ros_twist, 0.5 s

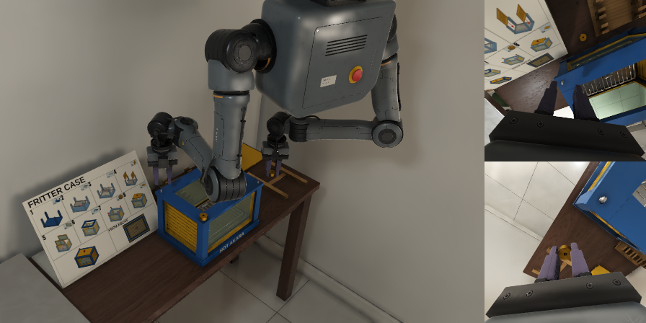R 226 -97 196, 0 0 -100, 49 87 0, 24. L 310 310 249, 0 0 -100, -34 -94 0, 32. Base. Camera -830 836 1195, 66 -49 -57, -56 -83 7

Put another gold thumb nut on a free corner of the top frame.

right_twist: {linear: {x: -0.065, y: 0.165, z: 0.102}, angular: {x: 0.00, y: 0.00, z: 0.00}}
right_gripper: {position: 0.014}
left_twist: {linear: {x: 0.000, y: 0.000, z: 0.000}, angular: {x: 0.00, y: 0.00, z: 0.00}}
left_gripper: {position: 0.032}
cmd_vel: {linear: {x: 0.000, y: 0.000}, angular: {z: 0.000}}
